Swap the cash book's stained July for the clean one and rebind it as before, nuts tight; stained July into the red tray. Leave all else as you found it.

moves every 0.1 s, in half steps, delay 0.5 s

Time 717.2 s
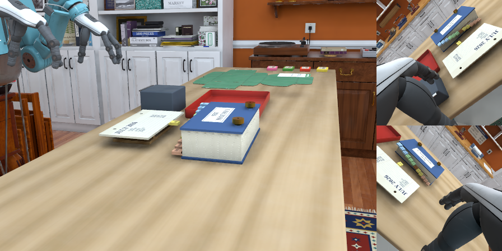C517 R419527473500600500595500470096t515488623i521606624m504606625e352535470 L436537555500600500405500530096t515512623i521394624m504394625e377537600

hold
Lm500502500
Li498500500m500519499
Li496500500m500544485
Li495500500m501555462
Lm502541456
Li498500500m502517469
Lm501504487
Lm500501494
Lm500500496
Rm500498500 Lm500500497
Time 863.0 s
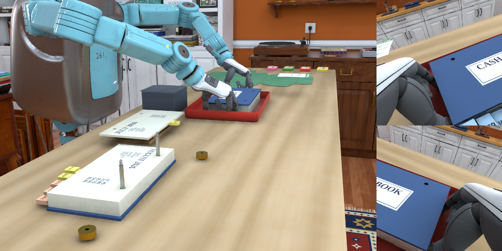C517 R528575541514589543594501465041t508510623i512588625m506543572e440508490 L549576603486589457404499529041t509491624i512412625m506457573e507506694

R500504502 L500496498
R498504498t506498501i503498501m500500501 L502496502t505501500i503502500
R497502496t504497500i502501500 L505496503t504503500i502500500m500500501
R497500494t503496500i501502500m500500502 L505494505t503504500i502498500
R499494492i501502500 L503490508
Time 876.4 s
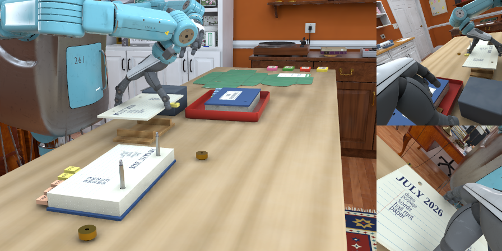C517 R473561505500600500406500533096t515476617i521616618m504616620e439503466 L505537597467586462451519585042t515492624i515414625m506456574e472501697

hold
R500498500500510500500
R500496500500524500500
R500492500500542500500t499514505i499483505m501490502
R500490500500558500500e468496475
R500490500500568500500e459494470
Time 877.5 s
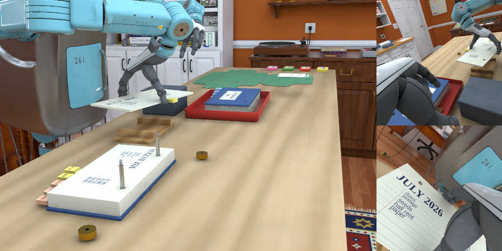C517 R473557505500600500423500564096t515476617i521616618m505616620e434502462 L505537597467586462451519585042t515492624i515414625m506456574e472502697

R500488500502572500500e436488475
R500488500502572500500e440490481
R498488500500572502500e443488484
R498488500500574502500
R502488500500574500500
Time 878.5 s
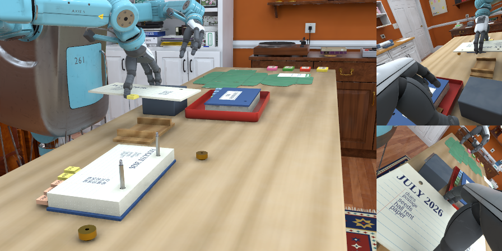C517 R473551505500600500541500591096t515476617i521616618m505616620e404498448 L505537597467586462451519585042t515492624i515414625m506456574e472502697

R561506505500574500500
R563506505500574498500
R561506503498572498500
R557504503498566500500
R543504504500550500500
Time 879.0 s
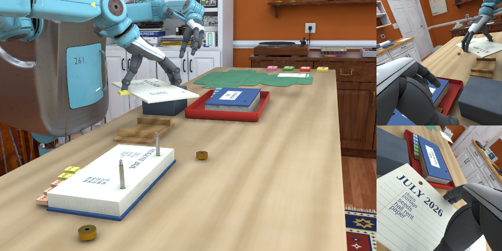C517 R481550506499600500592501540096t515476617i521616618m505616620e402494448 L505537596467586462451519585042t515492624i515414625m506456574e472502697

R529502504500534498500
R512502500500518500500e520490515
Re507492507
hold
Rt499514505i500483506m499490502
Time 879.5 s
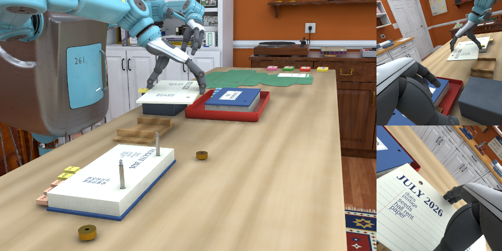C517 R497552507500600500597500478096t515476617i521616618m505616620e423490456 L505537597467586462451519585042t515492624i515414625m506456574e472502697

hold
B500495500
B499485501
B499474501
B498464501
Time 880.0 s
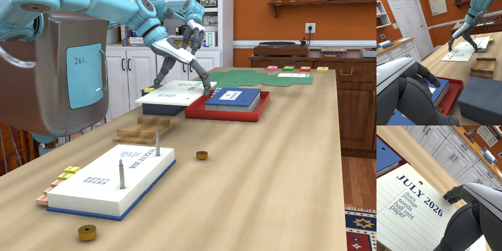C517 R499552507500600500594500467096t515476617i521616618m505616620e428489460 L505538596467586462451519585042t515492624i515414625m506456574e472502697

B498455502
B498447503
B498441503
B497438503
B497436503
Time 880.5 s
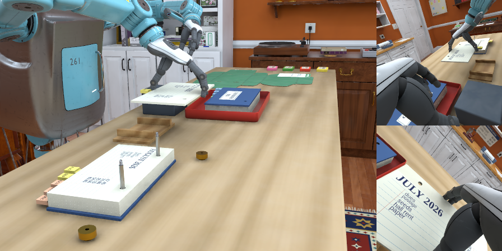C517 R496552500500600500594500467096t515476617i521616618m504616620e426489454 L502537589467586462451519585042t515492624i515414625m506456574e470502691

B497436503
B497437502
B497440502
B498445503
B498452503
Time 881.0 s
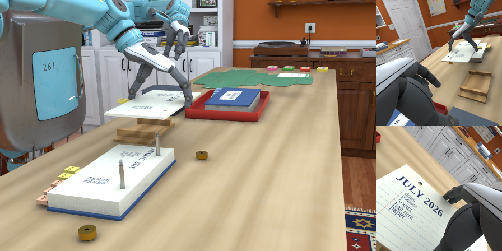C517 R485552472500600500595500468096t515476617i521616618m504616620e416489427 L490537561467586462450519585042t515492624i515414625m506456574e457502664

B498460502
B498469501
B499479501
B500490500
hold
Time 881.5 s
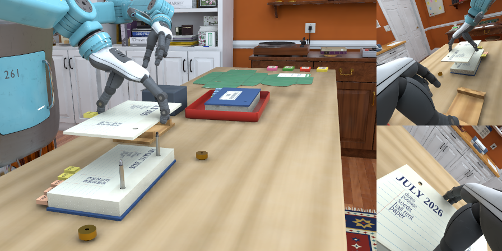C517 R474552442500600501595500469096t515476617i521616618m504616620e405489395 L477537531468586461449519584042t515492624i515414625m506456574e444502633

hold
R500498502
hold
hold
hold
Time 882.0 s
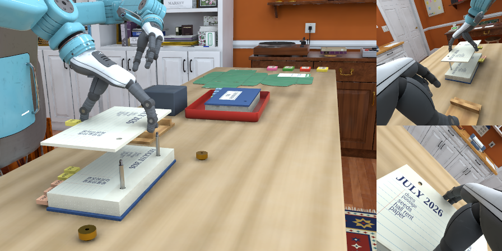C517 R469552430500600501595500469096t515476617i521616618m504616620e400489381 L473537520468586461449519584042t515492624i515414625m506456574e438502619

R500504498
R499508496t499513505i499482506m501490502
R499516494
R501522494500502498500
R501522494
R499520494
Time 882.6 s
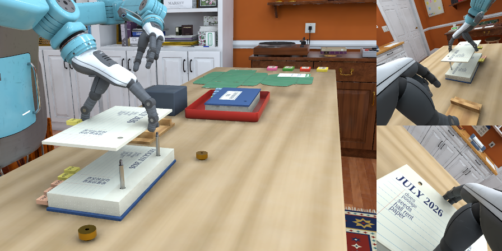C517 R470552431500600500595500469096t515476617i521616618m504616620e400489382 L473537520468586461449519584042t515492624i515414625m506456574e438502620

R499514496
R500508498
R500504500
hold
hold
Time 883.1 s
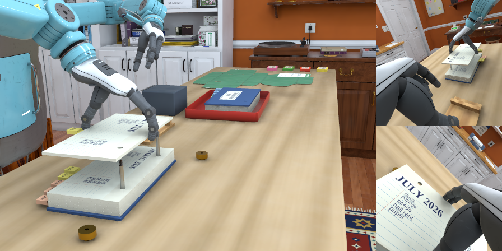C517 R470557429501600500595499468096t515475617i521615619m505615620e400492381 L473537520468586461449519584042t515492624i515414625m506456574e438502619

hold
R500500500
R502504502
R502508502
R502510500502500500500
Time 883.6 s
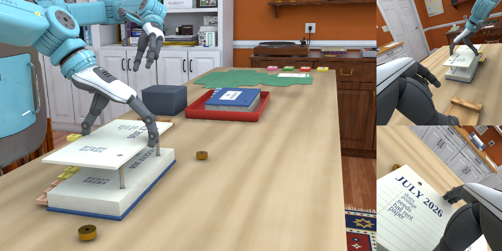C517 R470559429501600500595499468096t515475617i521615619m505615620e400494381 L473537520468586461449519584042t515492624i515414625m506456574e438502619

R500508500
R500504500
hold
R500500500
Rt500514505m499491502
hold
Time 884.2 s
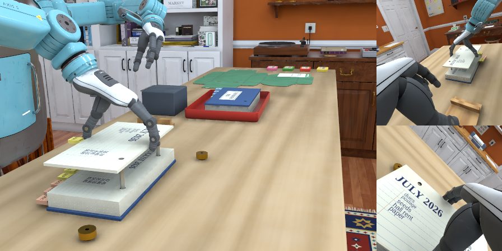C517 R470561429501600501595500468096t515475617i521615619m505615620e401494381 L473537520468586461449519584042t515492624i515414625m506456574e438502619

hold
hold
hold
hold
R500500500500502498500
R498502500
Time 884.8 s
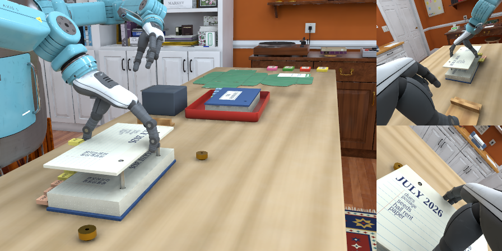C517 R470561429501600501595500468096t516475617i521615619m504615620e401495381 L473537520468586461449519584042t515492624i515414625m506456574e438502619

hold
R500504500
R500506500
R500506500
R500504500
R500502500t498513505m501491502
hold
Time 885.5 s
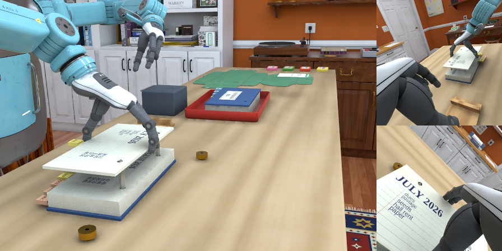C517 R470562429502600501595499468096t516475617i521615619m504615620e401495381 L473537520468586461449519584042t515492624i515414625m506456574e438502619

hold
hold
R500496500
R500494500
R500492500
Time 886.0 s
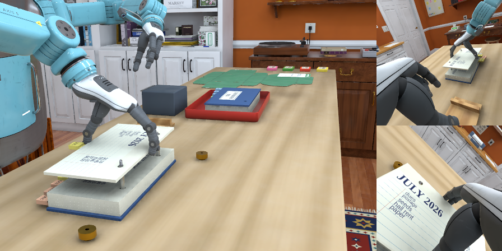C517 R470563429502600501595499468096t515475617i521615619m504615620e401496381 L473537520468586461449519584042t515492624i515414625m506456574e438502619

R500494500
R500494500
hold
hold
hold
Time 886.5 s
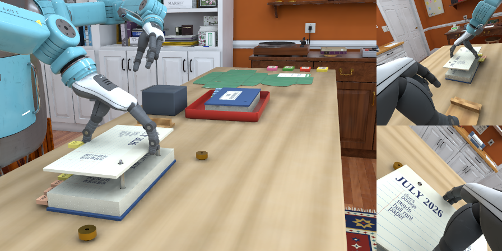C517 R470562429502600501595499468096t515475617i521615619m505615620e401496381 L473537520468586461449519584042t515492624i515414625m506456574e438502619

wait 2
R500502500
hold
R500504500t500514505i499484505m500492502
R500506500
R500506500500500502500
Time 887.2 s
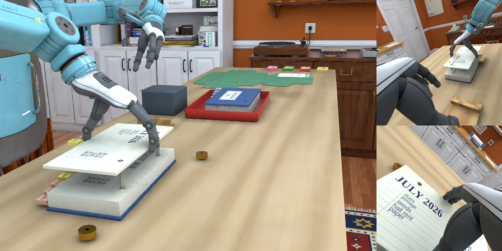C517 R470561429502600501595499468096t515475617i521615619m505615620e401495380 L473537520468586461449519584042t515492624i515414625m506456574e438502619

R500504502
R500502502
hold
hold
hold
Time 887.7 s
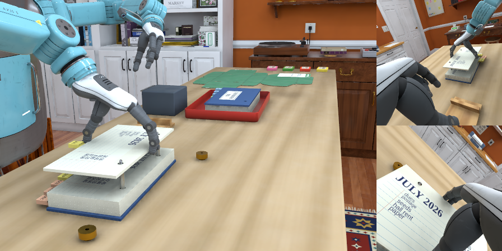C517 R470563429502600501595499468096t515475617i521615619m505615620e401496381 L473537520468586461449519584042t515492624i515414625m506456574e438502619

hold
R500500500500498500500
hold
R500502498
R500504498498500498500
R498506500e502496502
R498506500
